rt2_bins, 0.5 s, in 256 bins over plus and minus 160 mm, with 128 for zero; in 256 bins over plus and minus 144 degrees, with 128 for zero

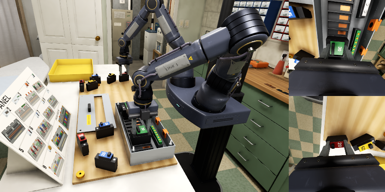R 386 -429 73, 0 0 -100, 95 31 0, 44. L 436 256 87, 0 0 -100, -100 -2 0, 43. Base. Camera 602 810 532, -26 -85 -45, -96 27 6

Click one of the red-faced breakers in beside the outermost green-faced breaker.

0 129 128 128 128 128 128 177 128 128 127 128 128 128 177 128 128 128
